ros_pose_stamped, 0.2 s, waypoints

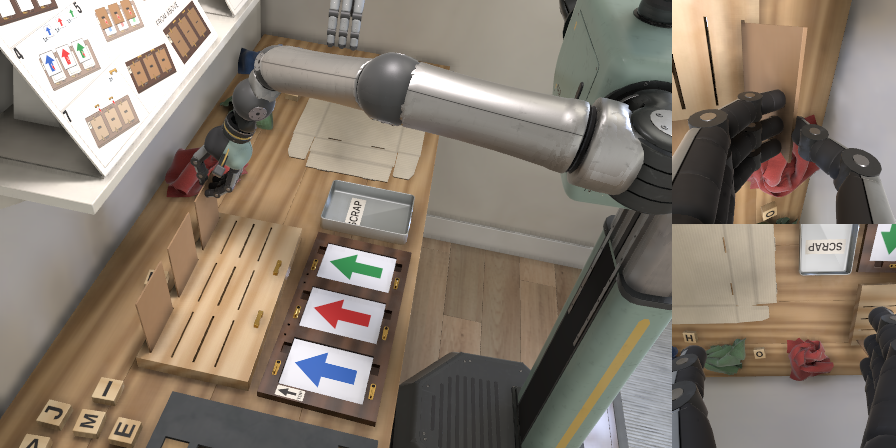R 530 -281 408, 0 0 -100, 0 100 0, 126, tips 0 -75 145, 23 74 147, 0 74 147, -23 74 147. L 755 -17 155, 41 -2 -91, 91 -4 41, 1, tips 0 11 145, 23 -8 147, 0 -8 146, -23 -8 146. Base. Camera 414 912 963, 6 -73 -68, -99 -15 8
right_pose: {position: {x: 0.5300, y: -0.2807, z: 0.4076}, orientation: {x: 0.000, y: -1.000, z: 0.000, w: 0.001}}
right_gripper: {position: 0.1261}
right_thumb: {thumb_x: 0.0000, thumb_y: -0.0753, thumb_z: 0.1451}
right_index: {index_x: 0.0230, index_y: 0.0736, index_z: 0.1467}
right_middle: {middle_x: 0.0000, middle_y: 0.0736, middle_z: 0.1467}
right_ring: {ring_x: -0.0230, ring_y: 0.0736, ring_z: 0.1467}
left_pose: {position: {x: 0.7549, y: -0.0169, z: 0.1550}, orientation: {x: 0.707, y: 0.675, z: 0.146, w: 0.152}}
left_gripper: {position: 0.0006}
left_thumb: {thumb_x: 0.0000, thumb_y: 0.0106, thumb_z: 0.1447}
left_index: {index_x: 0.0230, index_y: -0.0079, index_z: 0.1466}
left_middle: {middle_x: 0.0000, middle_y: -0.0077, middle_z: 0.1465}
left_ring: {ring_x: -0.0230, ring_y: -0.0080, ring_z: 0.1463}
base: {forward: 0.0000, left: 0.0000, turn_left: 0.000}

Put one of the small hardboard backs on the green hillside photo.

right_pose: {position: {x: 0.5302, y: -0.2808, z: 0.4076}, orientation: {x: 0.000, y: -1.000, z: 0.001, w: 0.001}}
left_pose: {position: {x: 0.7493, y: -0.0162, z: 0.1691}, orientation: {x: 0.707, y: 0.674, z: 0.148, w: 0.154}}
left_gripper: {position: 0.0000}
left_thumb: {thumb_x: 0.0000, thumb_y: -0.0037, thumb_z: 0.1382}
left_index: {index_x: 0.0230, index_y: 0.0007, index_z: 0.1433}
left_middle: {middle_x: 0.0000, middle_y: 0.0010, middle_z: 0.1432}
left_ring: {ring_x: -0.0230, ring_y: -0.0019, ring_z: 0.1437}
base: {forward: -0.0001, left: -0.0001, turn_left: 0.000}
